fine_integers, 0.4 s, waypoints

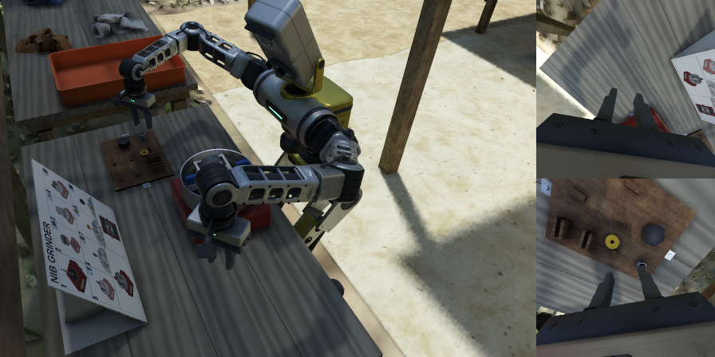R 425 -371 107, 0 0 -100, 58 -81 0, 42. L 500 411 281, 0 0 -100, 58 -82 0, 30. Base. Camera 709 898 990, -40 -62 -68, -86 52 3
42541,-37110,10686,-29894,-9607,66,4204,49991,41055,28094,29927,9487,49,3030,0,0,0

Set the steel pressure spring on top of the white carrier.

42744,-41208,7590,-29493,-10822,1,4204,49983,41042,28106,29935,9489,51,3030,3,1,4
